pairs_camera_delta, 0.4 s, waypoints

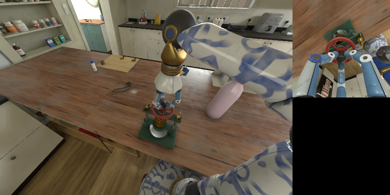R 71 25 405, -1 71 71, 16 70 -70, 19, tips 0 -17 145, 15 9 145, -16 9 146. Base. Head 20 46. Camera 557, 0 -70 -72

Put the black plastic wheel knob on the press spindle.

position x=+0 y=+6 z=+7 rotation rx=-0.2 ry=-0.1 rz=+0.1 grip=-15 thumb thumb_x=+0 thumb_y=+15 thumb_z=-8 index index_x=-20 index_y=-9 index_z=-11 middle middle_x=+20 middle_y=-11 middle_z=-12 | base forward=+0 left=+0 turn_left=+0.0
